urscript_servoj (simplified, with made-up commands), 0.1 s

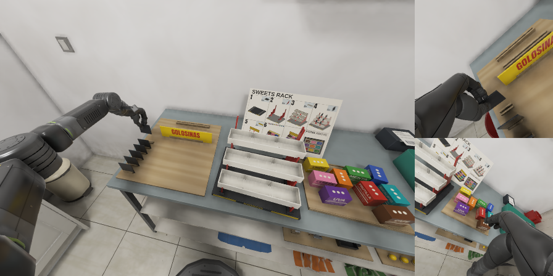R joints 104 138 -70 139 93 -80 19, 167 -478 291, 0 0 -100, 95 -30 0, 96, tips 15 -12 123, 21 106 124, 4 106 125, -13 107 122, -28 104 102. L joints 79 44 -79 48 88 -49 -10, 664 398 129, 0 0 -100, -98 20 0, 0, tips 17 -42 123, 21 -56 123, 5 -55 121, -10 -40 66, -21 -39 59. Torso joints 316. Base. Camera 86 7 613, 73 7 -68, 9 -100 0
right: servoj([1.8138, 2.4070, -1.2266, 2.4292, 1.6315, -1.3988, 0.3266])
right: rq_move(0)
right: set_thumb([0.015, -0.012, 0.123])
right: set_index([0.021, 0.106, 0.124])
right: set_middle([0.004, 0.106, 0.125])
right: set_ring([-0.013, 0.107, 0.122])
right: set_little([-0.028, 0.104, 0.102])
left: servoj([1.3872, 0.7616, -1.3855, 0.8393, 1.5395, -0.8614, -0.1801])
left: rq_move(255)
left: set_thumb([0.017, -0.042, 0.123])
left: set_index([0.021, -0.056, 0.123])
left: set_middle([0.005, -0.055, 0.121])
left: set_ring([-0.010, -0.040, 0.066])
left: set_little([-0.021, -0.039, 0.059])
set_torso([0.316])
set_base([0.000, 0.000, 0.0000])

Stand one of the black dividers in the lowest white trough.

right: servoj([1.8142, 2.4080, -1.2263, 2.4296, 1.6321, -1.3990, 0.3260])
left: servoj([1.3979, 0.8011, -1.3912, 0.9097, 1.5223, -0.8735, -0.1379])
left: set_thumb([0.018, -0.055, 0.118])
left: set_index([0.020, -0.048, 0.120])
left: set_middle([0.005, -0.050, 0.119])
set_base([0.000, 0.000, 0.0002])
